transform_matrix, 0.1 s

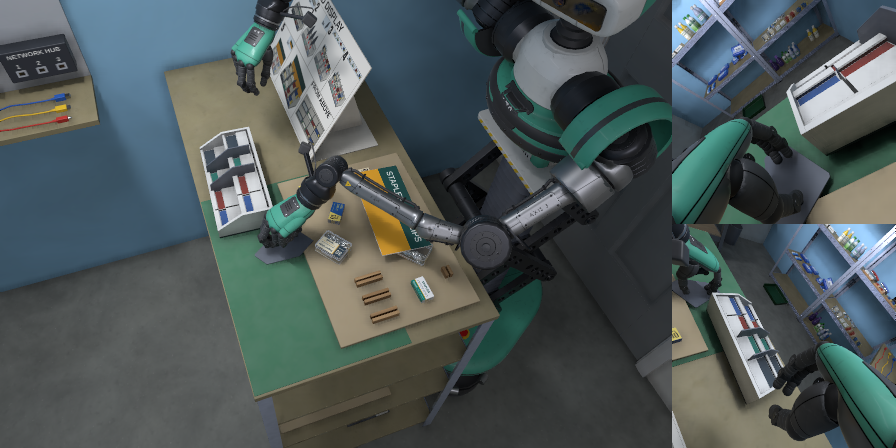R 569 -320 1049, 1 1 -100, 85 53 1, 17, tips 15 31 124, 23 63 125, 7 63 125, -10 40 66, -21 38 59. L 613 0 889, 3 1 -100, -100 -7 -3, 39, tips 15 -20 124, 24 -74 126, 6 -75 125, -10 -40 67, -21 -39 60. Base. Camera 756 674 1926, -21 -53 -82, -94 34 3
right matrix: -0.531 0.847 0.012 0.569 0.847 0.531 0.007 -0.320 -0.001 0.014 -1.000 1.049; gripper: 0.017; thumb: 0.015 0.031 0.124; index: 0.023 0.063 0.125; middle: 0.007 0.063 0.125; ring: -0.010 0.040 0.066; little: -0.021 0.038 0.059
left matrix: 0.067 -0.997 0.026 0.613 -0.998 -0.066 0.009 0.000 -0.007 -0.027 -1.000 0.889; gripper: 0.039; thumb: 0.015 -0.020 0.124; index: 0.024 -0.074 0.126; middle: 0.006 -0.075 0.125; ring: -0.010 -0.040 0.067; little: -0.021 -0.039 0.060
base: 0.000 0.000 0.000

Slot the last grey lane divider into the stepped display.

right matrix: -0.532 0.847 0.011 0.570 0.847 0.531 0.007 -0.320 0.000 0.013 -1.000 1.049; gripper: 0.018; middle: 0.006 0.063 0.125; little: -0.021 0.039 0.059
left matrix: 0.060 -0.998 0.028 0.624 -0.998 -0.059 0.009 0.006 -0.007 -0.029 -1.000 0.889; thumb: 0.015 -0.021 0.124; index: 0.024 -0.074 0.125; middle: 0.006 -0.074 0.125; ring: -0.010 -0.040 0.066
